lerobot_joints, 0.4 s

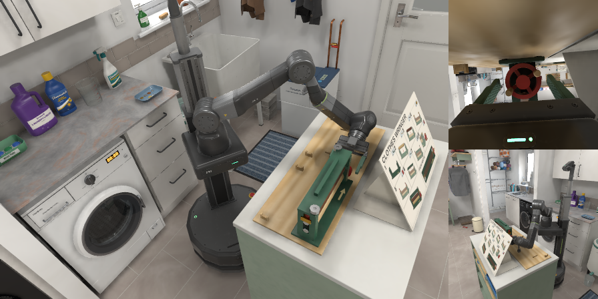R joints -67 72 63 -53 97 -37, 467 414 63, 53 -77 -35, 82 57 0, 96. Torso joints 494. Base. Camera 1128 -175 937, -74 15 -66, 33 93 -15
{"j1.pos": -67.2, "j2.pos": 72.0, "j3.pos": 62.7, "j4.pos": -52.6, "j5.pos": 96.7, "j6.pos": -37.0, "grip.pos": 87, "t1.pos": 493.8, "forward.pos": 0.0, "left.pos": 0.0, "turn_left.pos": 0.0}

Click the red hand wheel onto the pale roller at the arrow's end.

{"j1.pos": -69.5, "j2.pos": 69.8, "j3.pos": 59.6, "j4.pos": -48.1, "j5.pos": 97.2, "j6.pos": -39.4, "grip.pos": 87, "t1.pos": 493.9, "forward.pos": 0.0, "left.pos": 0.0, "turn_left.pos": 0.0}
